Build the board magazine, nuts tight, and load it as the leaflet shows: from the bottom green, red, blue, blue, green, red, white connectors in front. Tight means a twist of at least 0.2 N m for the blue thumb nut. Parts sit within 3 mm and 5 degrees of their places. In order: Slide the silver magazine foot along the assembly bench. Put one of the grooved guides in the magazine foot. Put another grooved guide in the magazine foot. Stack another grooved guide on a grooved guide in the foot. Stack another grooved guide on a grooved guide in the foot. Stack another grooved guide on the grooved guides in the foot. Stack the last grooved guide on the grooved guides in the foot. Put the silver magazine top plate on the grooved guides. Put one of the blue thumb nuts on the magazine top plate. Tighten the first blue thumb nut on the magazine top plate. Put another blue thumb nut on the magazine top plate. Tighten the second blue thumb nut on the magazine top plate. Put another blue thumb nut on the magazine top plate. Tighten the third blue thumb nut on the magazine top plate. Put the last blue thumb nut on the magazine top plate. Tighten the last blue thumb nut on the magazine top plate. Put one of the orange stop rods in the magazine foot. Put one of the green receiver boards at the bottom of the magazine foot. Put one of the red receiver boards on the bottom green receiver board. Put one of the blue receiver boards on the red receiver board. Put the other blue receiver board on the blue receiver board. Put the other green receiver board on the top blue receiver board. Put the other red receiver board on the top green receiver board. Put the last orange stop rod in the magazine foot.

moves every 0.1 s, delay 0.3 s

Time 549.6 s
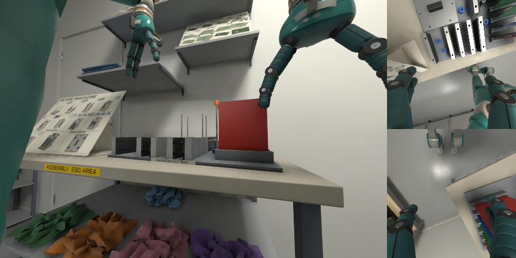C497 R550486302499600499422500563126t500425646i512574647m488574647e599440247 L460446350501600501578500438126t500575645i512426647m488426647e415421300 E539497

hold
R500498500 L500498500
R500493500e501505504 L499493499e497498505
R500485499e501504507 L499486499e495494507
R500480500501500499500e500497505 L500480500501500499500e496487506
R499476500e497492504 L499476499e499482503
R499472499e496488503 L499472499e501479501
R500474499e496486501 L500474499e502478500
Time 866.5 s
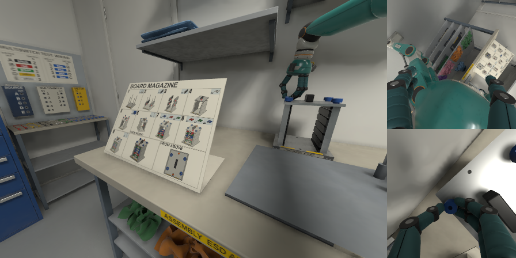C516 R609508402499599517531516406017t500479646i512514646m488513646e605456318 L442538158520558579474425561126t500575645i512426647m488426647e503507091 E454516

R500500501502455492500i500506500m500508500
R501500501502449491500t500499500i500507500m500509500
R501499501502449491500i500507499m500510500
R500500501501449491500i500503500m500505500
R500500500501449490500t500501499m500501500
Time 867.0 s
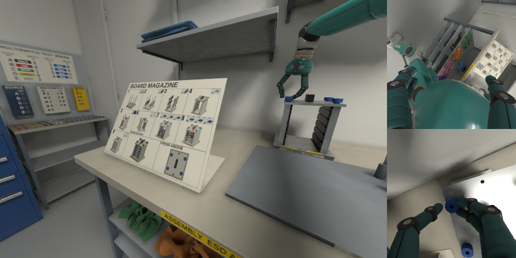C516 R609508402498598518579512440028t500474646i512519646m488519646e605455318 L442538157520558579474425561126t500575645i512426647m488426647e503507091 E454516

R500500500501449491500
R500499499502449491500
R500500500502448491500
R501500500501449490500
R500500500501449490500
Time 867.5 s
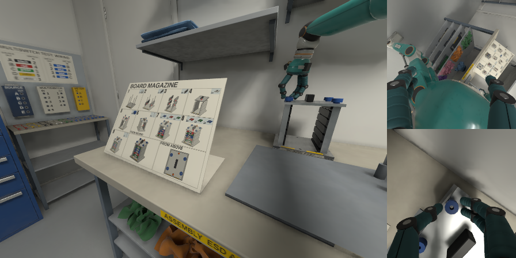C516 R609508403497598517595497532032t500475645i512524646m488524646e605456318 L442538157520558579474425561126t500575645i512426647m488426647e503507091 E454516

R500500500501450491500
R500500500501449491500
R500500500501449491500
R500500500501449491500
R499500500502449491500
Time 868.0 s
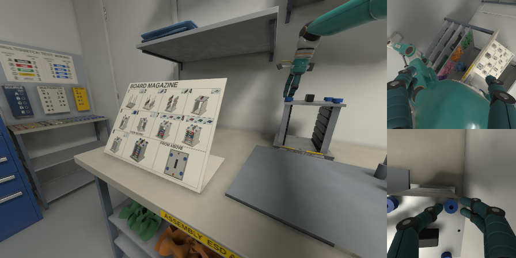C516 R609508403497598517525484595031t500475645i512524646m488524646e605457318 L442538157520558579474425561126t500575645i512426647m488426647e503507091 E454516

R500500500502449490500
R500499499501449490500
R500500500501449491500
R500500500501449491500
R500500500501449490500
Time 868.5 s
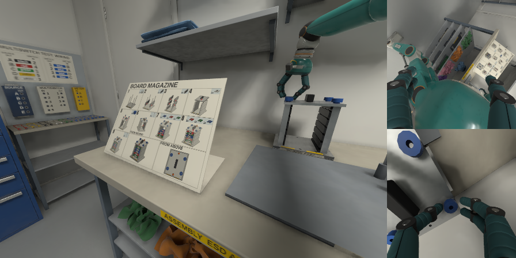C516 R609507403498599517433486573031t500475645i512524646m488524646e605457319 L442538157520558579474425561126t500575645i512426647m488426647e503507091 E454516

R500500500501450491500
R500500500501449491500
R500500500502449491500
R500500500502449491500
R500501500501449490500
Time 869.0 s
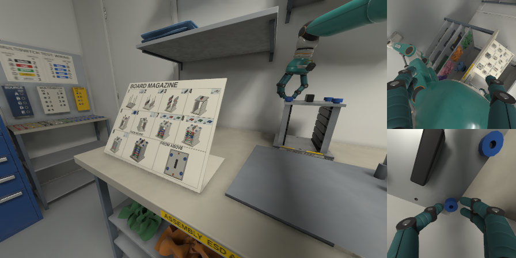C516 R609507403498599517401500485031t500475645i512524646m488524646e605458319 L442538157520558579474425561126t500575645i512426647m488426647e503507091 E454516

R500501500501450490500
R499501500501453492500
R500501500501471495500
R500500500501490498500
hold
